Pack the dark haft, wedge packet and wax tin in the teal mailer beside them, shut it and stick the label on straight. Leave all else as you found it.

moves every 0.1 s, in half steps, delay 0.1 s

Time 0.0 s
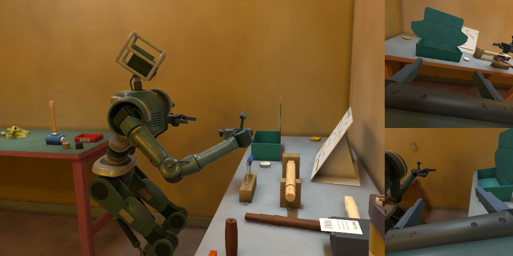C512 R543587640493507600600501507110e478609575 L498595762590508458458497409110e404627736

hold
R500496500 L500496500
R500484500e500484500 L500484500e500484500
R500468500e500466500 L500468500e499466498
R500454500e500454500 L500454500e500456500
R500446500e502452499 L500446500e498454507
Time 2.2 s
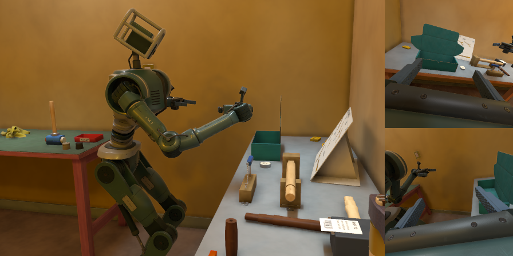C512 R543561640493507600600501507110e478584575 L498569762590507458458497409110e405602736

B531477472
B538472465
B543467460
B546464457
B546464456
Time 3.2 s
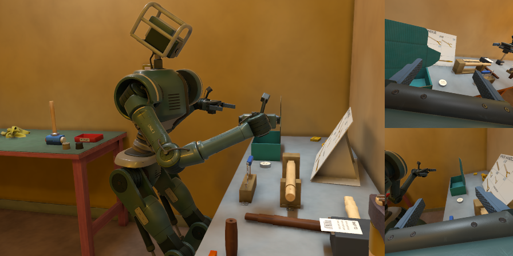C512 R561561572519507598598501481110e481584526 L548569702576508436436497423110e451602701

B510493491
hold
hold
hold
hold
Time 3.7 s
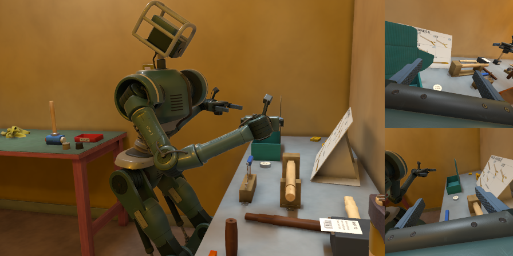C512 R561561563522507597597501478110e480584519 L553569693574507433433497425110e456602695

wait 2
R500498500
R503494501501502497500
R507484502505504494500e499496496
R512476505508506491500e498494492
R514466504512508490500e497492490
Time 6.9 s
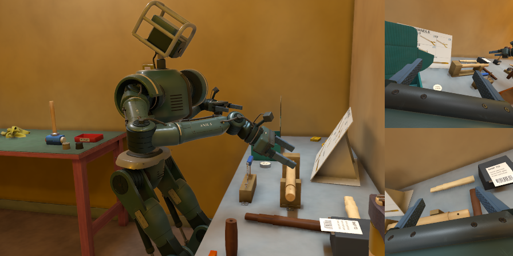C512 R576589521581557488475515404110e461558500 L553569693574508433433497425110e456602695

R436558489495504537500
R443546493495502531500
R455532495498502526500
R470522497497502518500
R484512497499502509500
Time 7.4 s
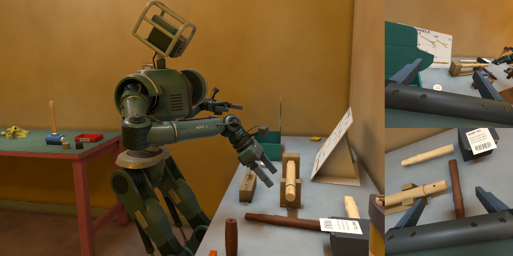C512 R559603518558580482468502405110e458556499 L553569693574508433433497425110e456602695

R494504500499500504500
hold
hold
hold
R505516494502502499487
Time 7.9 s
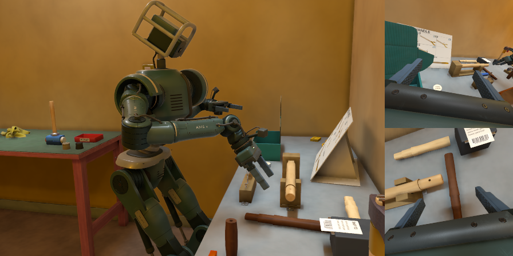C512 R557604518554582481468500405110e458556499 L553569693574508433433497425110e456602695

R508536491502504499467
R509552489500506500500
R509556489499506498471
R507552489
R506540492500504500500
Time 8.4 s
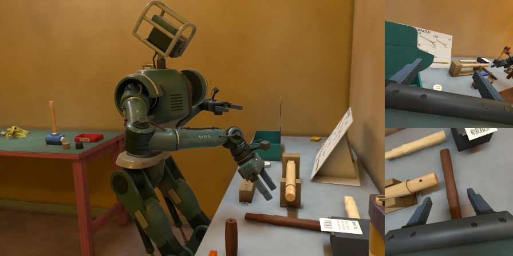C512 R559615515554582480464500407072e460560500 L553569693574508433433497425110e456602695

R505522496
hold
hold
hold
hold
R497510499506500511500
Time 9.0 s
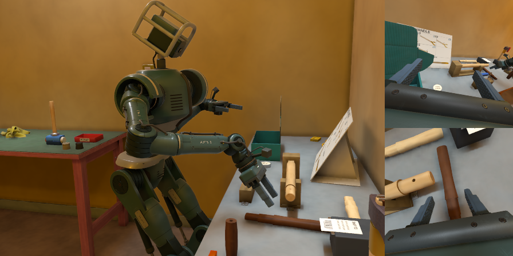C512 R560619515553582479463500407066e461562501 L553569693574508433433497425110e456602695

R496520501510500524497
R495526504513500536500
R493530504515500541500
R492532502518500543500
R493534504517500541500
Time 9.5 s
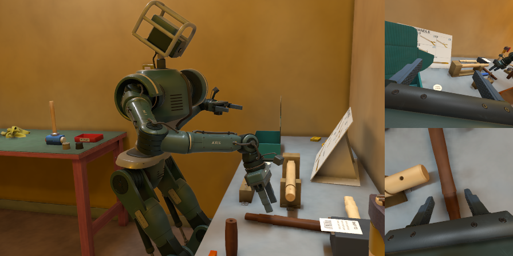C512 R558625515529595488463500407066e469561503 L553569693574508433433497425110e456602695

R499538503515500535491
R506544498511500528491
R509542495505500515500
R510532497501500504460
R506518498500500500460
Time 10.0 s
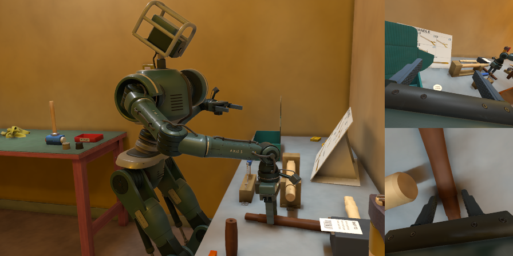C512 R559635515505600498463500407050e483564510 L553569693574508433433497425110e456602695

R504506499500500500460
R502502499500500500490
R502502499500500500490
R500502500500500500490
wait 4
R491486492
R479470488
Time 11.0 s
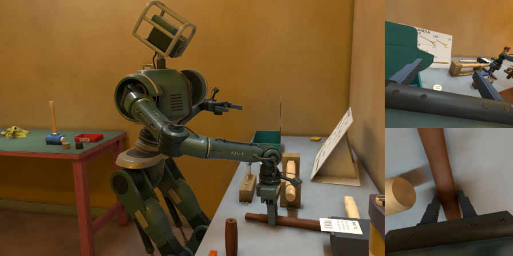C512 R560637515505600499463501407039e484565511 L553569693574507433433497425110e456602695

R467456487499500498500
R458450492e454472468
R458456494e457472471
R467466496
R480482498
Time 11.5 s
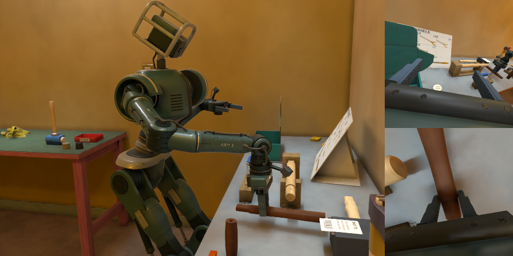C512 R551627512506600498463500407039e475559504 L553569693574507433433497425110e456602695

hold
hold
hold
hold
L500500500502500499500
L502500499505502496500
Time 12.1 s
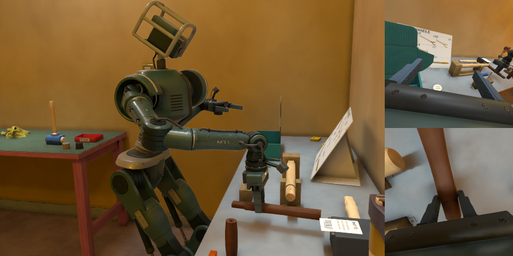C512 R548625512505600499463501407039e472558503 L553569693574508433433497425110e456602695

L501500497508504493500
L503500497510504491500
L503498495515504487500e507500508
L505498494518506484500
L505498494521508481500e511500513
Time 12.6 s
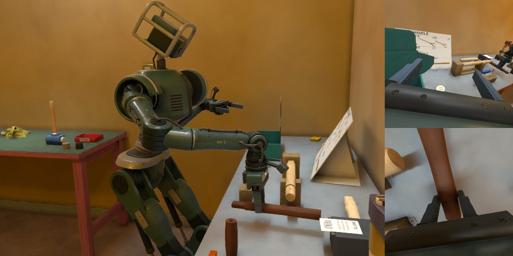C512 R548625512505600499463501407039e472558503 L554569692573508432432508428110e458603696

L505498494523510480500
L506498492526510477500e514502519
L508498491529512472500e516502518
L508498491532512469500e519502519
L508496491533514466500e521504521
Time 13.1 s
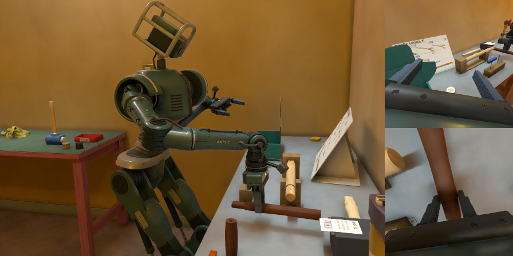C512 R548625512505600499463501407039e472558503 L556568690568510427430538439110e461603700

L507496489535516464500e524504522
L509496489538516461500e524502524
L509498489541516458500e527502525
L510498486543518455500e529502526
L512498484543522451500e533502525
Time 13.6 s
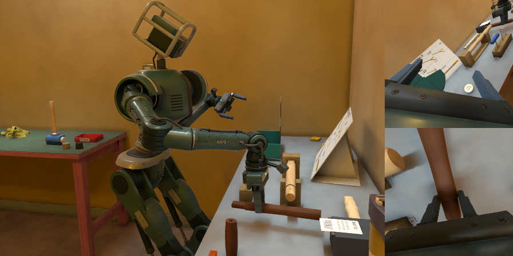C512 R548625512505600499463501407039e472558503 L558568687561513422444576469110e467604706

L515498483545522448500e539502523
L519500481546524446500e543504522
L524504476547526443500e550506520
L530506470548526441500e556506518
L537506463551526436500e564508516
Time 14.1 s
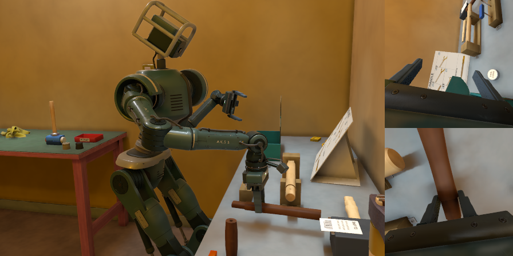C512 R548625512505600499463501407039e472558503 L563568682551520416486598515110e479605712

L542508460552528433500e573508511
L544506455554532431500e580506506
R500498500 L549504449555534428500e587502502
L554502437551538428500e594502492
L551498423542540432500e598502480
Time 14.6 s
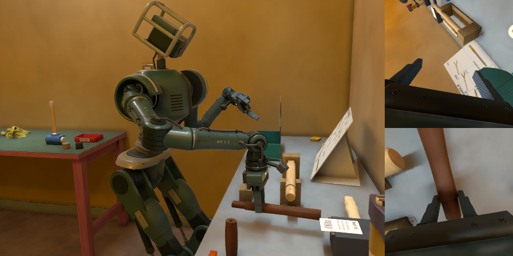C512 R548624512505600498463500407039e472558503 L574569670543532416551568552110e499606715

L545492408531542440500e597500468
L538488400525542446500e594496460
L531486398522540449500e591492457
L526484395522540449500e589484457
L520484395526542448500e587476458
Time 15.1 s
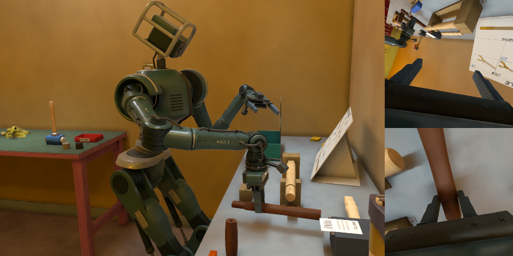C512 R548625512505600498463500407039e472558503 L586568646529538412592513536110e524606706

L515484401527540445500e583468457
L512484404529540445500e579464458
L509484409531538444500e576456461
L508486418533538444500e571452465
L508490426533536444500e564450469
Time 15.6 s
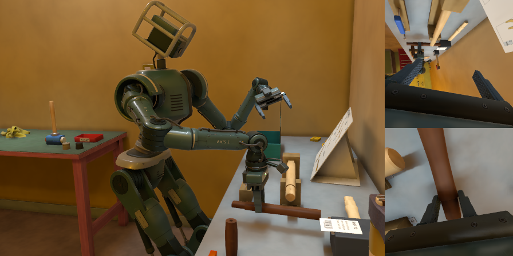C512 R548624512505600498463500407039e472558503 L590564620518550415592461496110e547597696

L508490432533534444500e558446471
L511492440535532445500e554442472
L514494450536530447500e549440476
L517496459536528447500e542440480
L520494469536526449500e536442482
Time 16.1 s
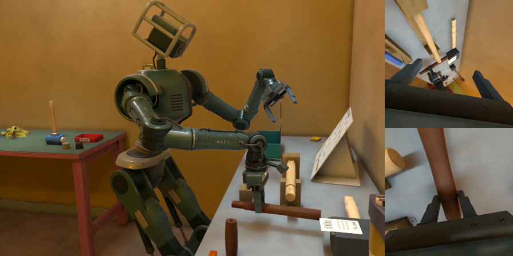C512 R548625512505600498463500407039e472558503 L593562603523566428555431453110e562582688

L524494476536524453500e533442485
L526494481536522455500e530442489
L527492487537520457500e525444492
L530490495536516460500e520446492
L534488500534514462500e517448495
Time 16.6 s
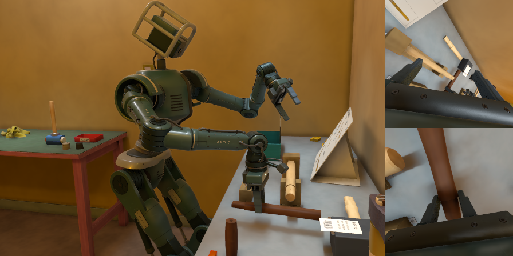C512 R548625512505600499463501407039e472558503 L600560597540574446511438422110e571566684

L533490504533512465500e513452496
L531488505530512470500e511456494
L530486507529510472500e509460495
L528486510526508475500e507462502
L526486511523506478500e505468503
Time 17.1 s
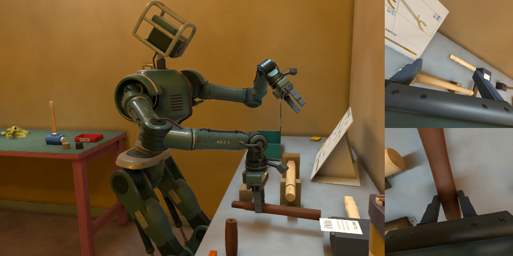C512 R548625512505600499463501407039e472558503 L609557598558573463485465407110e574553683

L524486509521504481500e504468501
L519488509518504484500
L518488509515502487500
L513492508512502490500
L508494506508502493500
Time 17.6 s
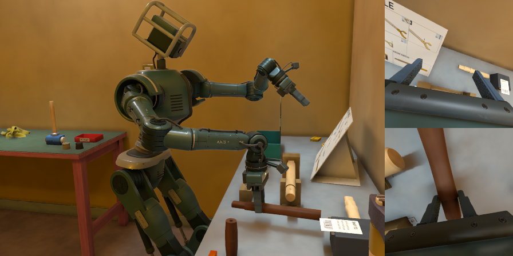C512 R548625512505600499463501407039e472558503 L615553600568568474477486404110e575546683

L506496505505500496500
hold
hold
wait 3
L498500501
hold
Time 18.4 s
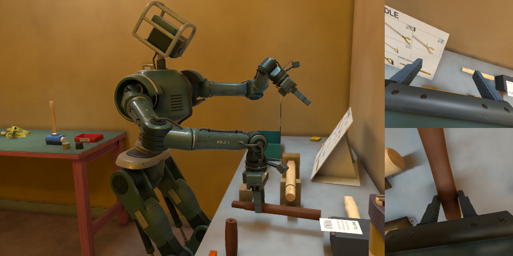C512 R548625512505600499463501407039e472558503 L616552601570567477477491403110e575545683

hold
R490482503
R482464508499504498500
R476444524498518494500
R475432541499536490500
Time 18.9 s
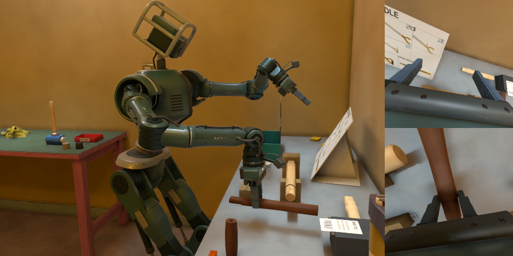C512 R546620513506600498460500408039e470557502 L616552601570567477477491403110e575545683

R480428557498548486500
R486428567500556485500
R490434576502552487500
R497438583502544487500
R500442586502538487500
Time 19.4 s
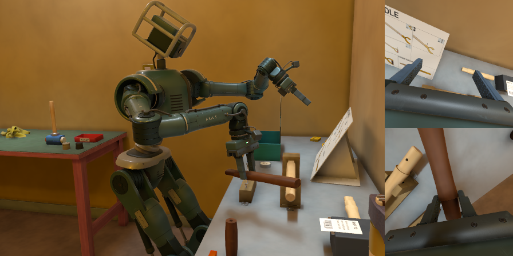C512 R542601530516598491425506434039e466553500 L616552601570567477477491403110e575545683

R502442585504536486500
R501444584504534486500e552484517
R500446586502534487500e562482523
R499448584503534489500e568478529
R499452578503532489500e563460528
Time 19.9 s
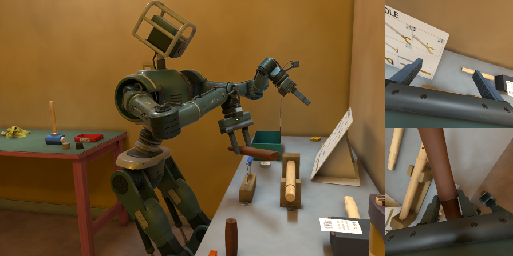C512 R542587552524596486409517461039e479550504 L616552601570567477477491403110e575545683

R500462561501526491500e550446524 Le501490502
R501474542500518494500e535450518
R500486521e516474510
R500496506e505492503
hold
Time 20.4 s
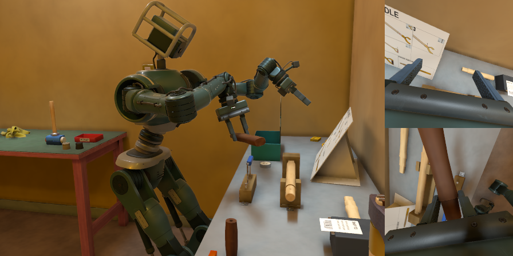C512 R542579564527595482405523478039e491539510 L616552601570567477477491403110e575544683

hold
hold
Le499522490
Le498538480
Le496546480
Le495542477
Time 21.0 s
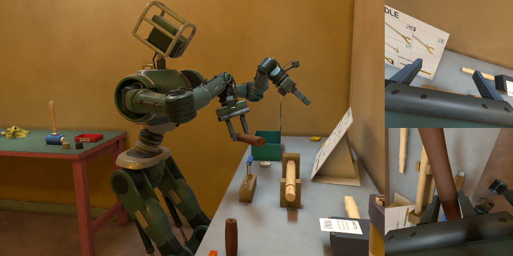C512 R542579564527595482405523477039e490539510 L616552601570567477477491403110e575548682

Le495532478
hold
hold
hold
B499501500
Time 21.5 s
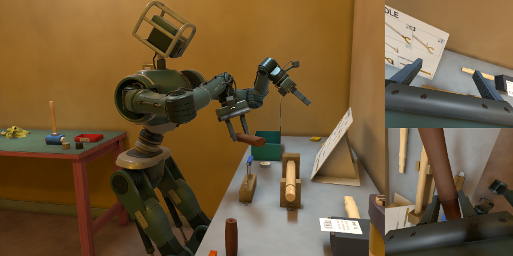C512 R542579564527595482405523477039e490539510 L616552601570567477477491403110e574555678

B499502500
B499504500
B499507499
B498510499
B497512499
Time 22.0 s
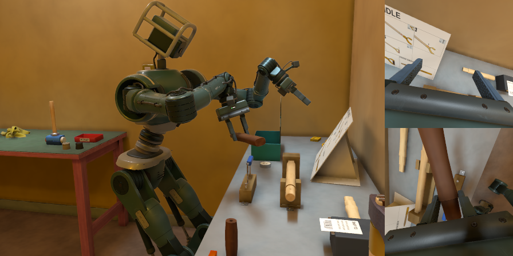C512 R542579566527595482405523478039e491539511 L616552603570567477476491403110e575554680

B497513499
B496515498
B496518498
B495521498
B495523498
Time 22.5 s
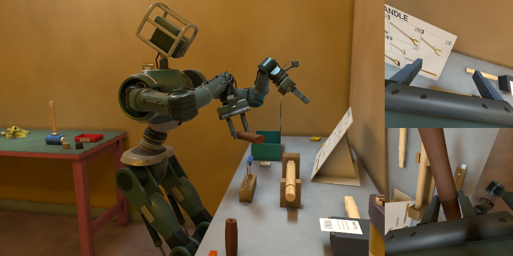C512 R544579574527595482405523478039e492539519 L618552611570567476476491403110e577554687

B494524498
B494525498
B494527497
B493529497
B493531497
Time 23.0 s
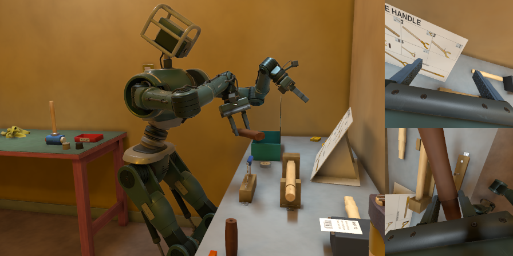C512 R547579587527595482405523479039e494539532 L621552623570567476475491404110e580554699

B492533497
B492535497
B492535497
B492536496
B491537496
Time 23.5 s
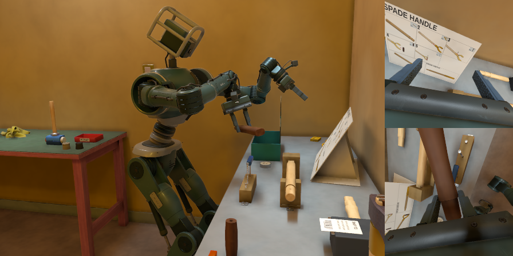C512 R551579604527595481405523480039e497539549 L626552639570567475474491404110e586554715

B491539496
B491539496
B491540496
B491540496
B491540496
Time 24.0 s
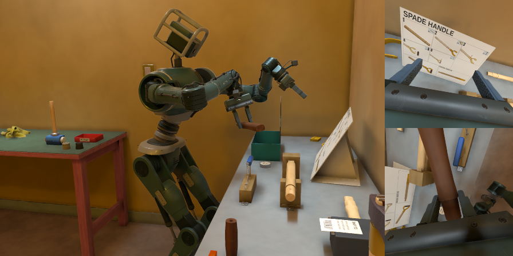C512 R555579623526595481404523482039e501539569 L631552658569567474472491404110e592554734

B490541496
B490542496
B490542496
B491542496
B491540497
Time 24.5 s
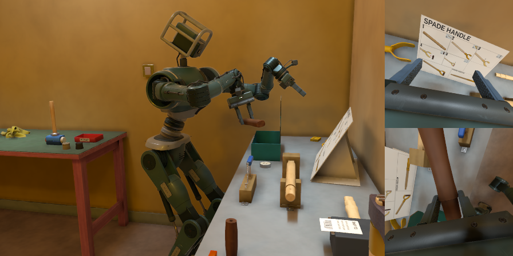C512 R560579644526595481404523483039e506539591 L637552677569567473471491405110e599554754

B491540497
B490540496
B491539496
B491538496
B492537496
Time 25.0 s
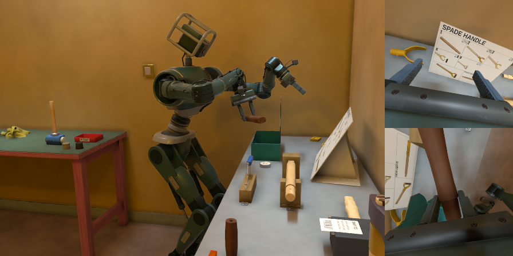C512 R566579664526595480404523484039e510539611 L642552696569567472470491405110e606554774

B492537496
B492535497
B492534497
B492533497
B493531497
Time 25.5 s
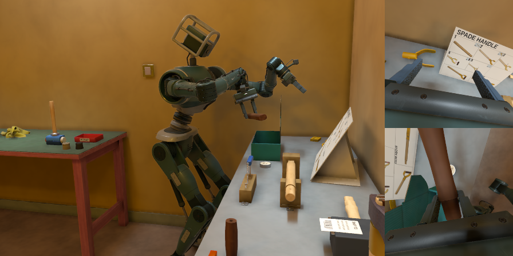C512 R571579681525595480404523485039e515539630 L648552713568567471469491405110e612554791

B493529497
B493527497
B494526498
B495524498
B495522498
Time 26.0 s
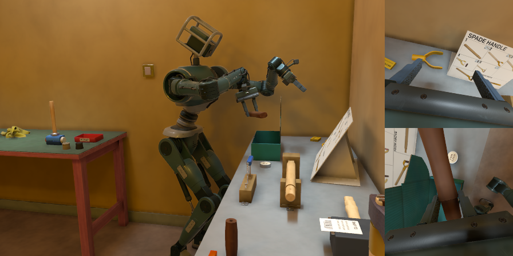C512 R575579696525595480404523486039e518539645 L652552726568567470468491406110e618554805

B495520498
B496517498
B496515498
B497513499
B497511499
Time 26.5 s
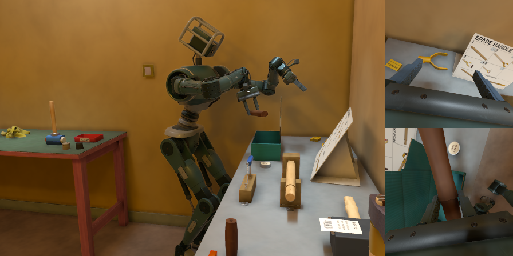C512 R578579704525595480403523487039e521539655 L655552734568567470467491406110e621554814

B498509499
B499507499
B499504500
hold
hold
